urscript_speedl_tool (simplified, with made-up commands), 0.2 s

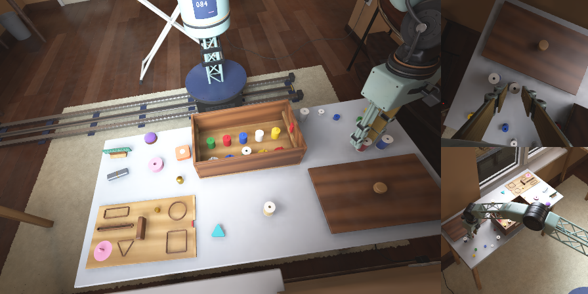R 388 572 366, 4 99 -10, -93 0 -36, 43. Camera 1363, -9 84 53, 99 10 0

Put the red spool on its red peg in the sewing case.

speedl(in_tool([-0.001, -0.001, 0.009, 0.00, 0.00, 0.00]), a=5)
rq_move(222)
